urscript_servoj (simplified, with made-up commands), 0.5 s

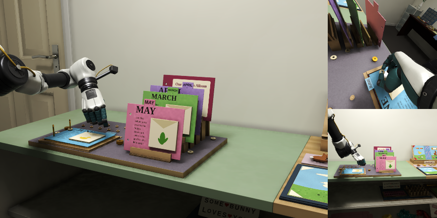R joints 12 27 72 -5 -110 148, 320 -538 65, 10 -22 -97, -91 -41 0, 5, tips 18 31 106, 19 59 108, 7 43 69, -10 40 61, -21 40 55. Torso joints 432. Base. Camera -801 -976 400, 95 20 -23, 20 -98 -1
servoj([0.2015, 0.4638, 1.2626, -0.0881, -1.9231, 2.5915])
rq_move(242)
set_thumb([0.018, 0.031, 0.106])
set_index([0.019, 0.059, 0.108])
set_middle([0.007, 0.043, 0.069])
set_ring([-0.010, 0.040, 0.061])
set_little([-0.021, 0.040, 0.055])
set_torso([0.432])
set_base([0.000, 0.000, 0.0000])

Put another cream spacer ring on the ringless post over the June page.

servoj([0.1092, 0.4444, 1.4036, -0.1366, -1.9076, 2.4986])
rq_move(251)
set_thumb([0.017, 0.033, 0.105])
set_index([0.018, 0.056, 0.107])
set_ring([-0.011, 0.041, 0.060])
set_base([0.000, 0.000, 0.0001])
